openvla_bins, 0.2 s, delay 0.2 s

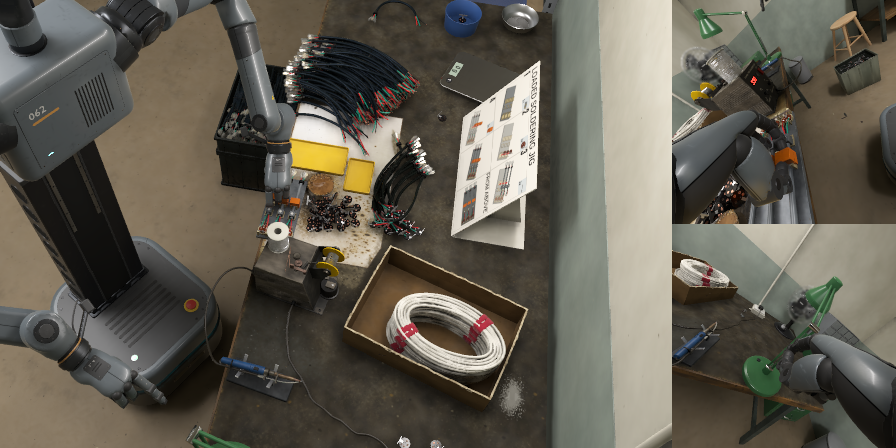R -396 332 1387, 19 64 75, 85 27 -45, 0, tips 35 77 94, 30 110 121, 6 40 64, -13 37 60. L -164 -67 1878, -4 60 80, -6 -80 60, 3, tips 15 -33 106, 25 -61 110, 6 -44 63, -14 -43 57. Base. Camera 2322, 4 -54 -84

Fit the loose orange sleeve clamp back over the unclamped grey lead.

128 128 128 128 128 128 0 128 128 128 128 128 128 128 128 128 128 128 128 128 128 128 128 128 128 17 128 129 128 128 127 128 128 128 128 128 128 128 128 128 128
